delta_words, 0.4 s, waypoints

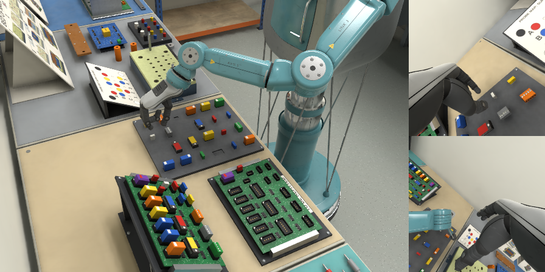R -5 387 962, 0 100 0, -91 0 -42, 96, tips 15 -12 123, 21 106 124, 4 106 125. L -118 717 844, 0 100 0, 91 0 42, 11, tips 15 -29 124, 15 -65 125, 7 -43 74. Base. Camera 780, 1 67 74, 100 -1 0

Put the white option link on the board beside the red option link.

R right 0 L left 16 down 21 away 7 tipleft 1 open 1t500500500i500500500m500500500 B500500500
